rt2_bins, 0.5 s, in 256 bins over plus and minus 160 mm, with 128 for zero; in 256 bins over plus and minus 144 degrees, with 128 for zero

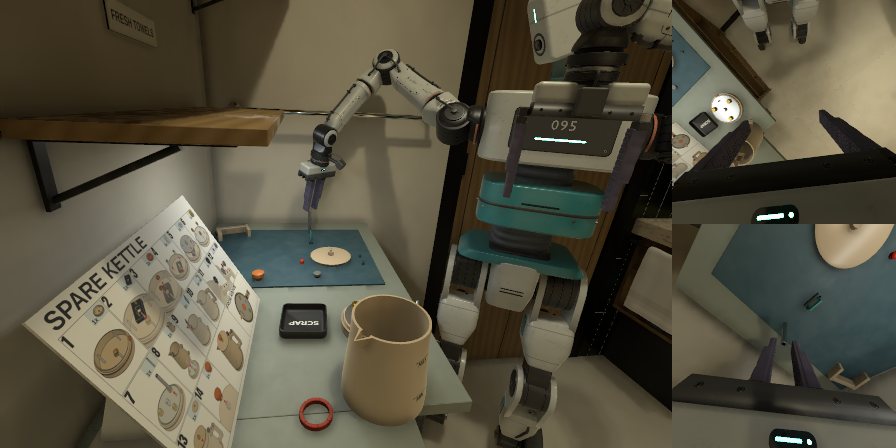R 61 -677 911, -9 -23 -97, 93 -36 0, 27. L 439 -37 1138, 0 0 -100, 0 100 0, 128. Base. Camera 1043 -163 1261, -86 -36 -35, -40 91 5

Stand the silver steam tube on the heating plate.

0 127 127 94 128 128 128 201 128 128 128 128 128 128 0 128 128 128
